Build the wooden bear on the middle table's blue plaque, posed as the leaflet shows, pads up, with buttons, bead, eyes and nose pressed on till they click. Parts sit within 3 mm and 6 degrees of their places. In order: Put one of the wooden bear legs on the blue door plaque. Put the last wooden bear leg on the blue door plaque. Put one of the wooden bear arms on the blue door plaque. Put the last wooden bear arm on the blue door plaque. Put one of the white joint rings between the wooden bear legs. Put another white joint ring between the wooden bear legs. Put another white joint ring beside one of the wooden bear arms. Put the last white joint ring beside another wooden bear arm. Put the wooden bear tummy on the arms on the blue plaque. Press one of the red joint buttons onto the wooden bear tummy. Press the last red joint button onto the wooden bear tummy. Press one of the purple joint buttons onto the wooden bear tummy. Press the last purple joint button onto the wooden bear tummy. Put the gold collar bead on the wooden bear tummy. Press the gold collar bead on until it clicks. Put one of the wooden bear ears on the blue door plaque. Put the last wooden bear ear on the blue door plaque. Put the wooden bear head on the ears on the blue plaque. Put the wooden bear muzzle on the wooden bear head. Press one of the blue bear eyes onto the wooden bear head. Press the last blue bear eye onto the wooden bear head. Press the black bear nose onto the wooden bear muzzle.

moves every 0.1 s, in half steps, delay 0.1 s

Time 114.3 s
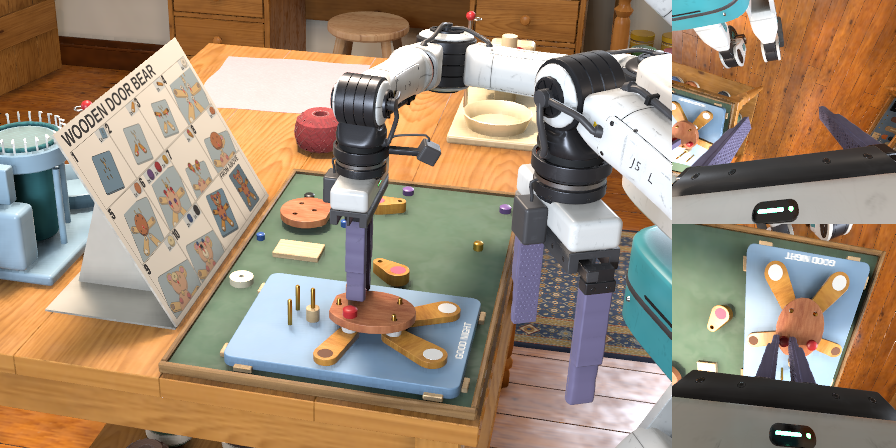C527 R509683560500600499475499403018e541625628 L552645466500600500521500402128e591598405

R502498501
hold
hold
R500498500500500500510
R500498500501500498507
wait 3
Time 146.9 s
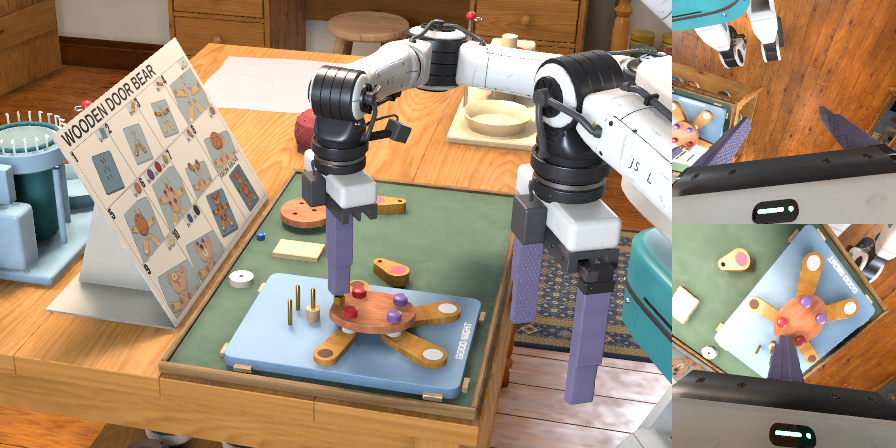C527 R503679555500600500537500407000e536622622 L552645466500600500521500402128e591598405

R500506500
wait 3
R500512500
R500520500
R500526500
R500532500501500498500
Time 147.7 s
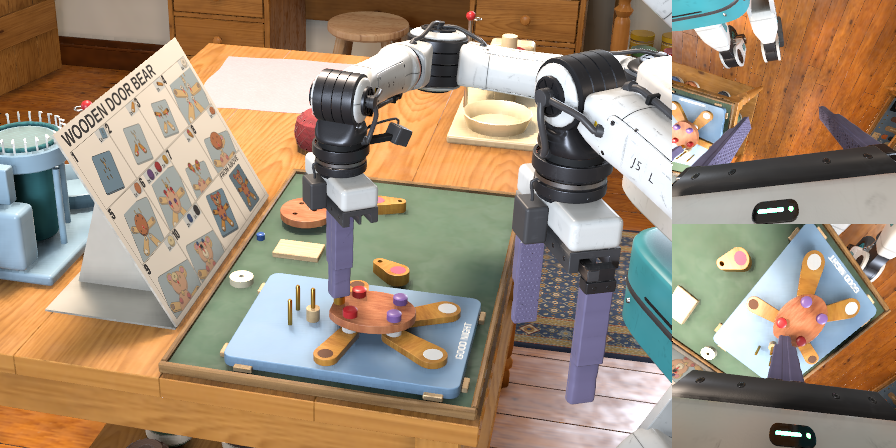C527 R503680555500600500537500407000e537623622 L553645466499600500521500402128e591598405

hold
hold
R502524501
R502518501
R502510501
R500504500
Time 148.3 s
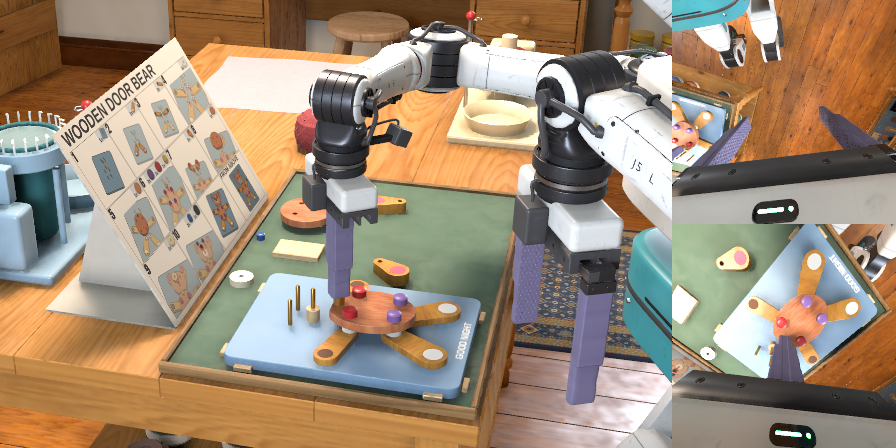C527 R503680555500600500537500407000e536623622 L552645466500600500521500402128e591598405

hold
hold
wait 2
R500498500
R500492500
R500492500
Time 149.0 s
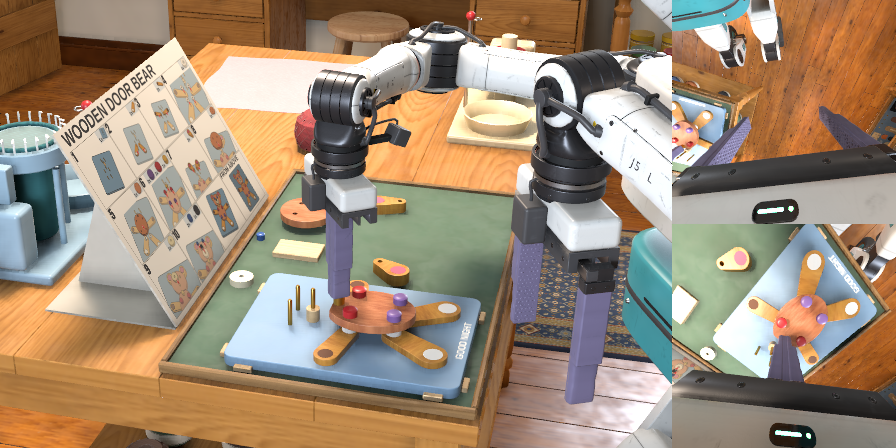C527 R503680555501600500537500407000e536622621 L552645466500600500521500402128e591598405

R500496500500500500521
hold
hold
hold
hold
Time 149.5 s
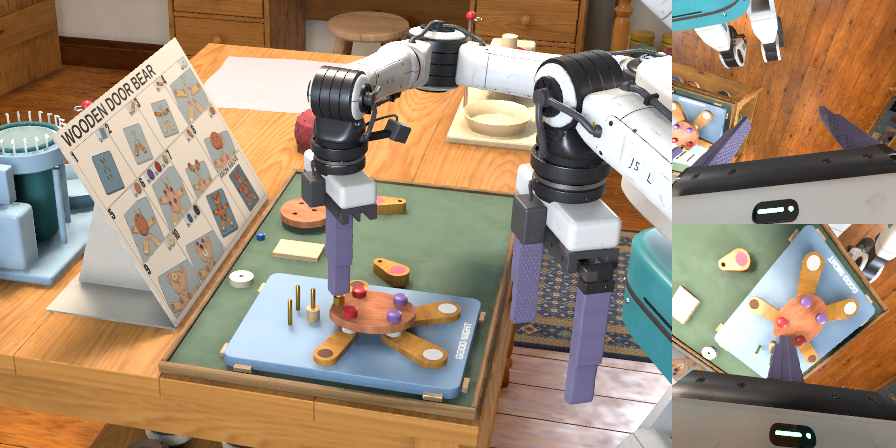C527 R503679555501600500537500407008e536622621 L552645466500600500521500402128e591598405

hold
R500502500
R500508500
R498516499
R496518498
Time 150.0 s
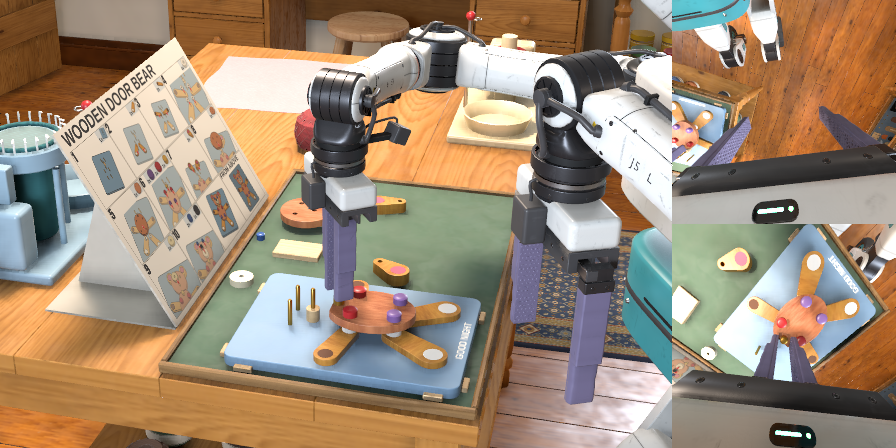C527 R503680555501600500537500407021e536622621 L552645466500600500521500402128e591598405

R495516498
R498510499
R500504500
hold
R500500500500500500479
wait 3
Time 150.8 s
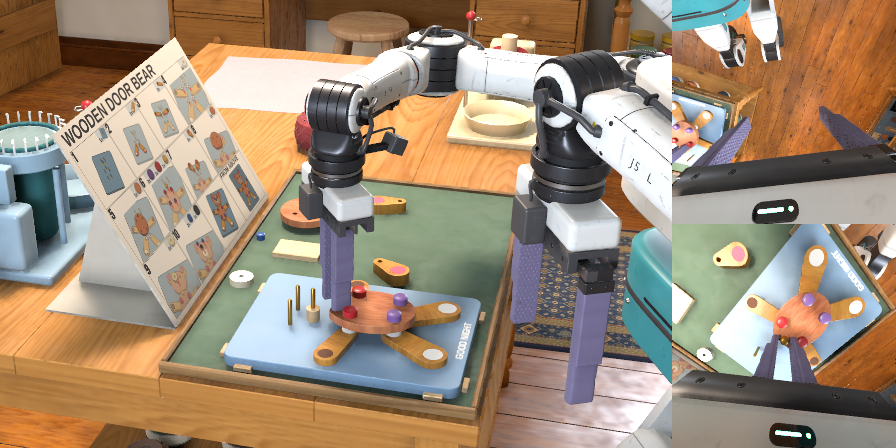C527 R502683555501600500537500407021e536624621 L552645466500600500521500402128e591598405

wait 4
R500498500
hold
hold
R500496500500500500510
R500496500500500500507
hold
hold
hold
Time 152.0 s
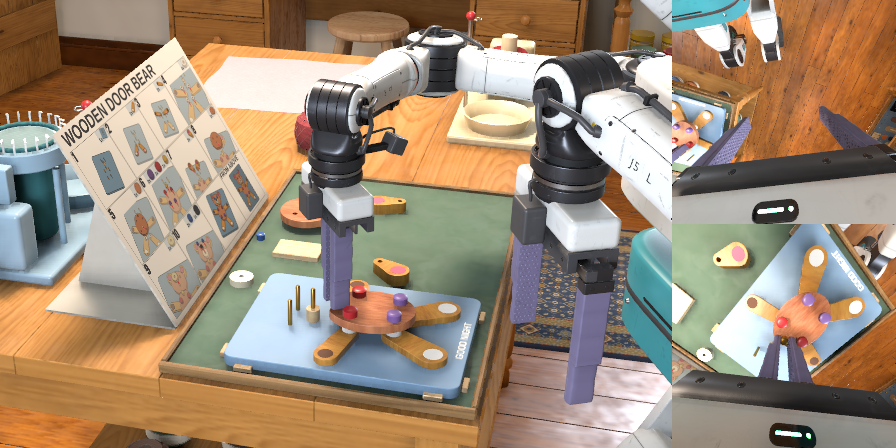C527 R502682555501600500537500407023e536624621 L552645466500600500521500402128e591598405

hold
R500496500
R500484500
R504472506500506500500
R509466515500514500500
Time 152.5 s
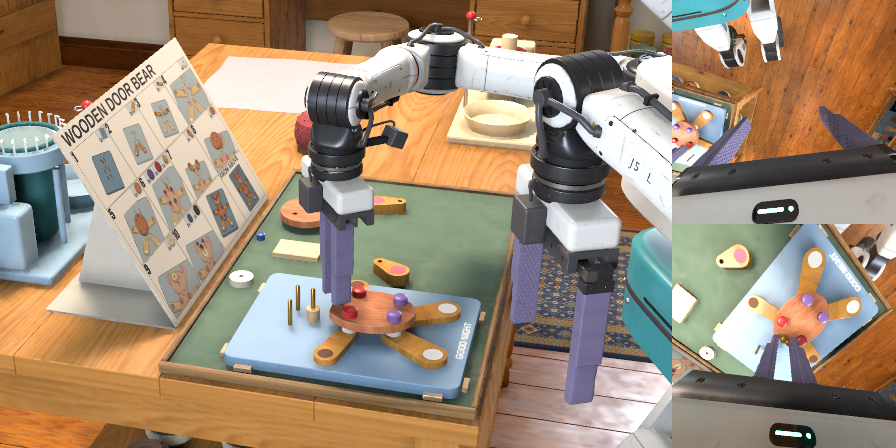C527 R502679555501600500535500406020e536622621 L552645466500600500521500402128e591598405

R515470529500526500500
R527486547500536500500
R534498561500546500527
R539502570501556498500
R541502574501560498500e555494567
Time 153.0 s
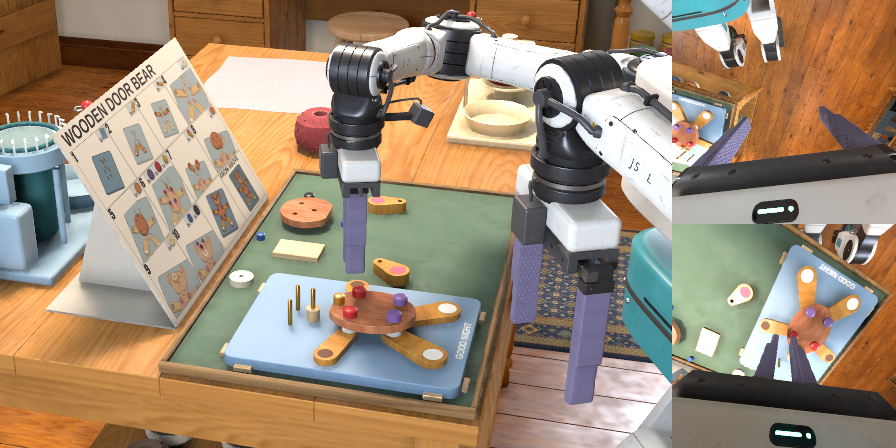C527 R509675567500600500504500400020e542621631 L552645466500600500521500402128e591598405

R542502572501562498500
R540504571500562500500
R540512571500560500500
R536528562499556497500
R526550545499550497500
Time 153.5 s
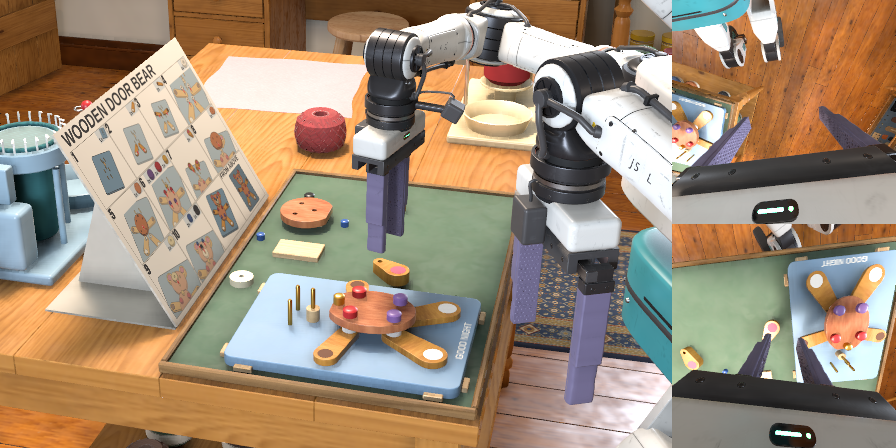C527 R521678588500600499443499418047e563622650 L552645466500600500521500402128e591598405

R514556526501538498500
R507542510501524498500
R499522502500512500500
R500508500
R500502500
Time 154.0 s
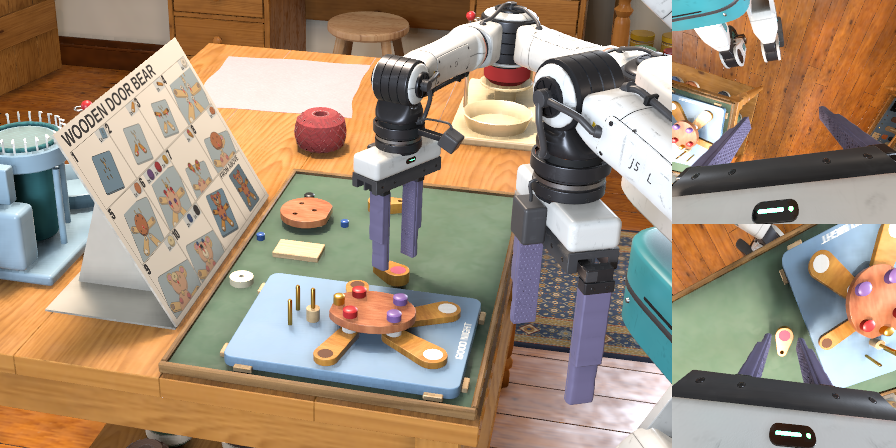C527 R523688592500600499427500431047e567624653 L552645466500600500521500402128e591598405

hold
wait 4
R500506500
R498514499
R500522500
R500524500
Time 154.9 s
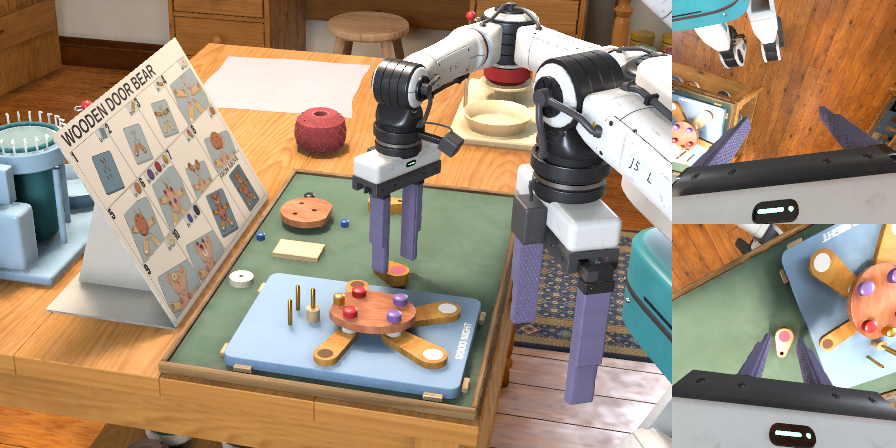C527 R523689591500600499428499431047e567624653 L552645466500600500521500402128e591598405

R500520500
R500514500
R500508500
hold
hold
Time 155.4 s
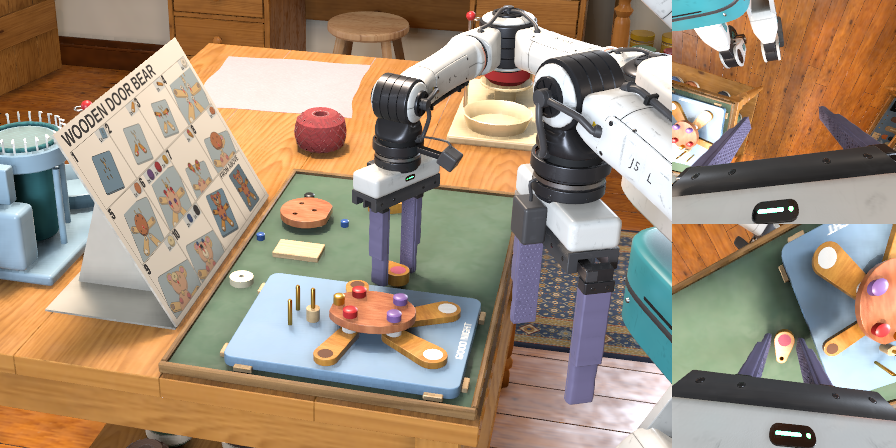C527 R523694591500600499428500431047e567625653 L552645466500600500521500402128e591598405

R500500500500502500460
R500500500500502500460
R500500500500500500460
hold
hold
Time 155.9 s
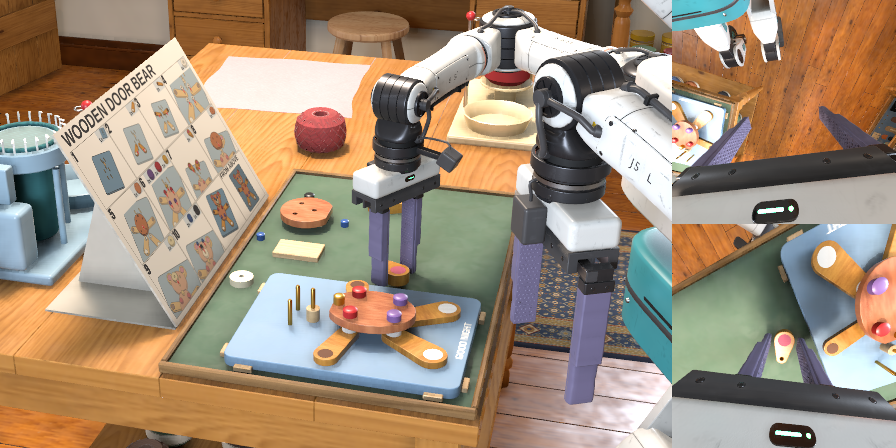C527 R523694591500600499427500432047e567625653 L552645466500600500521500402128e591598405

R500500500500500500490
R500500500500500500490
R500500500500500500490
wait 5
R500486500
R498470499500502500500
R497446497500516500500
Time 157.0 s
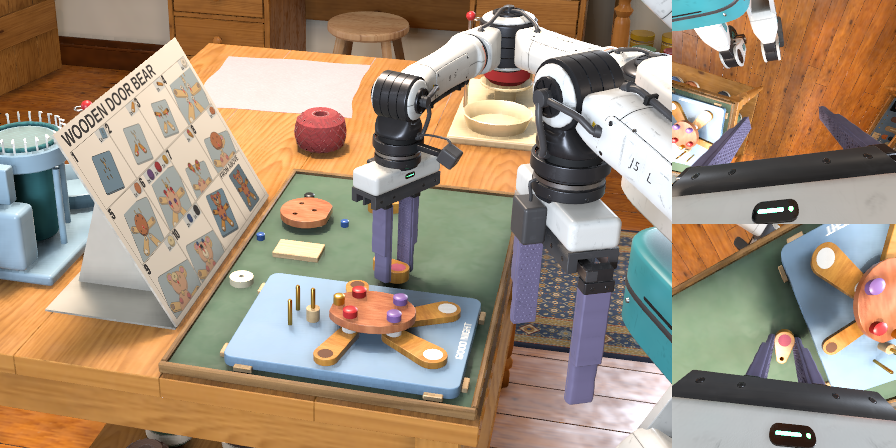C527 R523692591500600499427499432034e567625653 L552645466500600500521500402128e591598405

R493428492500532500500
R475430478500548500500
R459444460501560498500e443482461 Le500500500
R450468451501566498500e437486454
R444488449502566501500e441492451
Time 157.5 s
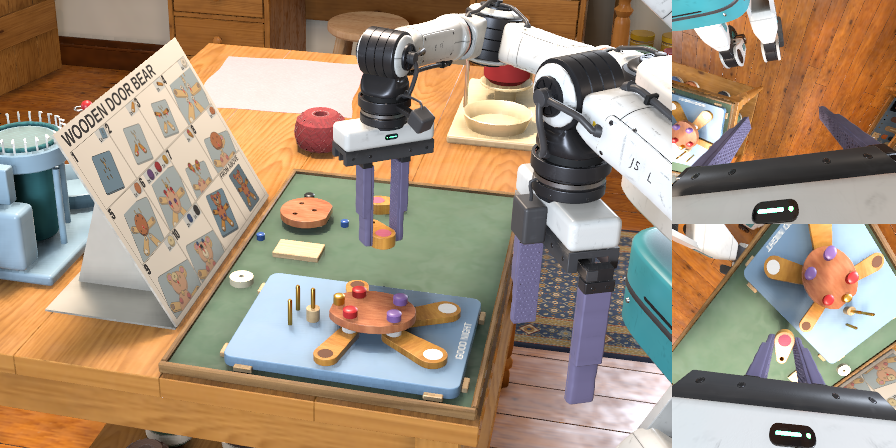C527 R515675584501600499404500473034e556621645 L552645466500600500521500402128e591598405

R445498447499564502500e446494449
R447500448499564502500
R448502450499566502500
R448500450499566502500
R446500449499566502500
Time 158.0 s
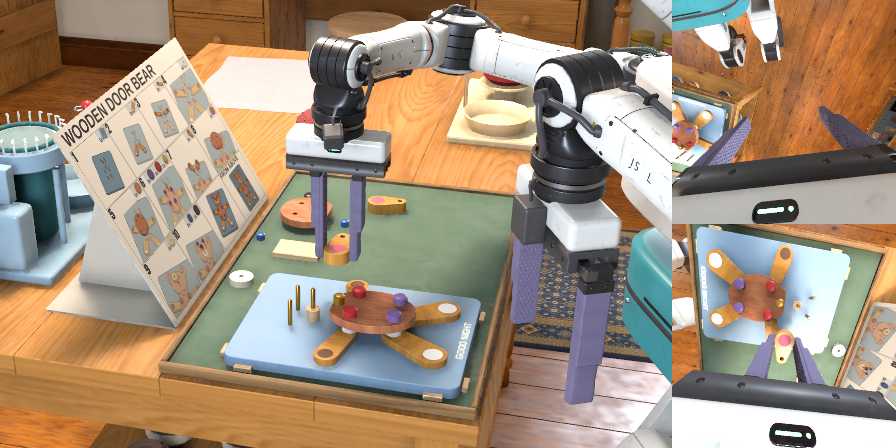C527 R501675571500600499404501530034e544620634 L552645466500600500521500402128e591598405

R444500449501564503500
R443500446501564503500
R442500443499564502500
R446506449499554502500
R455512460501544503500
